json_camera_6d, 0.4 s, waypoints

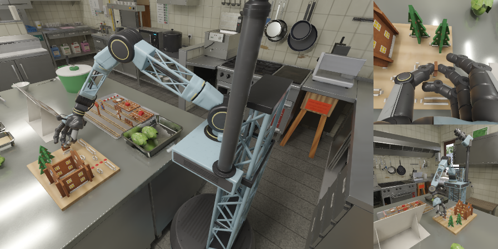R -686 105 1064, -42 91 2, -78 -37 50, 3, tips 0 -14 177, 30 33 178, 0 13 179, -30 -19 145. Base. Camera 794, 3 -82 -57
{"arm": {"position": [-0.686, 0.105, 1.064], "rotation": [-0.458, -0.191, -0.868, -0.784, -0.373, 0.496], "gripper": 0.003, "thumb": [0.000, -0.014, 0.177], "index": [0.030, 0.033, 0.178], "middle": [0.000, 0.013, 0.179], "ring": [-0.030, -0.019, 0.145]}, "base": [0.000, 0.000, 0.000]}

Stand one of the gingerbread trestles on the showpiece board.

{"arm": {"position": [-0.685, 0.109, 1.066], "rotation": [-0.453, -0.189, -0.871, -0.788, -0.371, 0.491], "gripper": 0.000, "thumb": [0.000, -0.009, 0.175], "index": [0.030, 0.033, 0.178], "middle": [0.000, 0.005, 0.176], "ring": [-0.030, -0.019, 0.146]}, "base": [0.000, 0.000, 0.000]}
